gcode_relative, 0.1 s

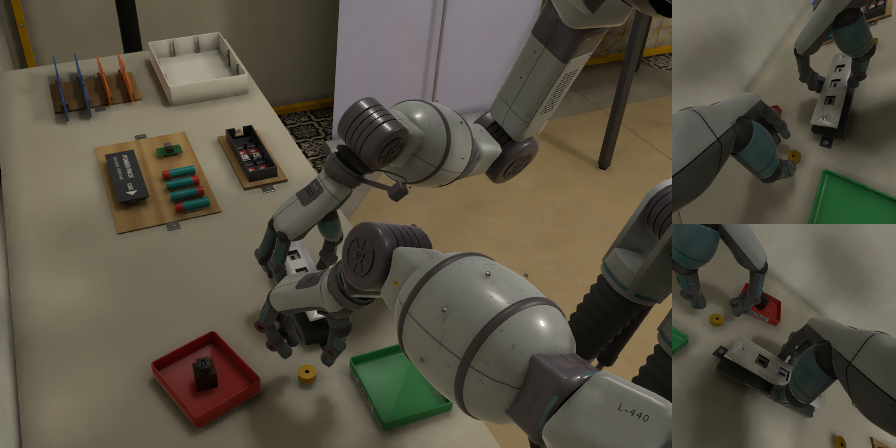R 541 -137 61, 2 -5 -100, 99 12 2, 45, tips 22 26 153, 34 91 155, 9 91 155. L 573 36 65, 0 0 -100, -79 62 0, 40, tips 22 -28 153, 34 -88 154, 10 -88 154. Camera 738 777 858, -21 -77 -60, -97 26 1

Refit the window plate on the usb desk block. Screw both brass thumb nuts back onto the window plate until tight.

T1 G91 G1 X1.4 Y-0.1 Z-0.5 A0.0 B0.0 C0.2 S30.6
T2 G91 G1 X0.0 Y0.0 Z0.0 A0.0 B0.0 C0.0 S39.8
